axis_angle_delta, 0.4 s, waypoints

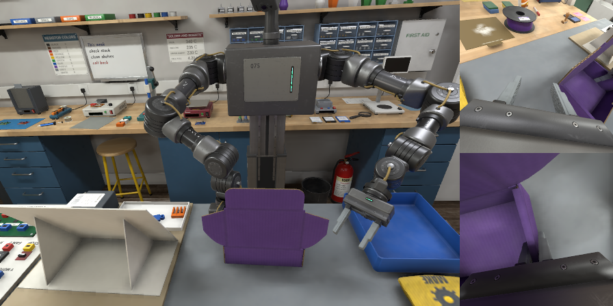R 547 -156 24, 15 -1 -99, -2 -100 1, 9. L 651 175 149, 57 -59 -56, -71 -70 1, 60. Base. Camera 1164 -74 673, -88 -9 -47, -7 100 -5

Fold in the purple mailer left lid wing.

right position: 0.0 0.2 -0.7; rotation: 0.79 0.61 0.05 0.5; gripper: 0.6
left position: 2.3 -4.1 -0.6; rotation: -0.40 -0.75 -0.52 1.8
base: 0.0 0.0 0.0
